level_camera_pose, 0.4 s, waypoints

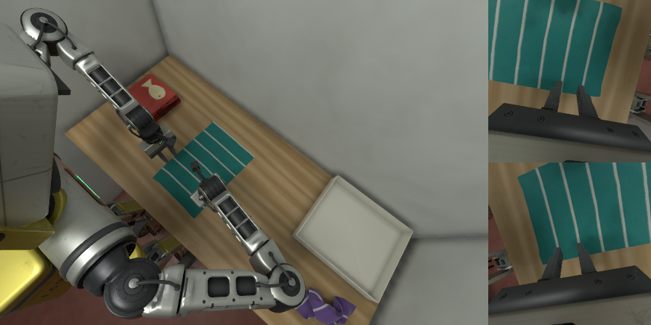R -88 792 181, -23 95 20, 68 1 73, 29. L -220 791 306, 23 95 -21, -68 0 -73, 29. Base. Camera 1653, 7 94 35, 100 -8 0
R478698295477595520568501573029 L445698326523595479432500427029 B500500500

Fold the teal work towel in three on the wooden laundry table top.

R481710299478596519567501574029 L449710329522596481433501426029
